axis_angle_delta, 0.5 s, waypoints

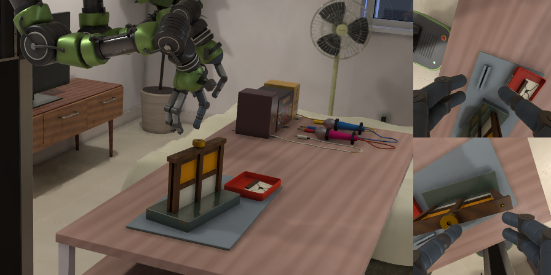R 638 -98 254, -1 -2 -100, -25 -97 3, 50, tips 0 -34 145, 12 33 147, -12 33 147. L 500 240 259, 0 0 -100, 93 38 0, 40, tips 0 29 146, 12 -28 147, -12 -28 146. Base. Camera 1440 -1504 700, -45 85 -28, 87 48 6

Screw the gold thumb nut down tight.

right position: -0.2 -3.1 0.7; rotation: 0.01 0.05 1.00 6.8; thumb: 0.0 0.0 0.0; index: 0.0 0.0 0.0; middle: 0.0 0.0 0.0
left position: 0.0 0.0 0.0; rotation: 0.35 0.43 -0.83 0.2; gripper: 3.9; thumb: 0.0 0.0 0.0; index: 0.0 0.0 0.0; middle: 0.0 0.0 0.0
base: 0.0 0.0 0.0
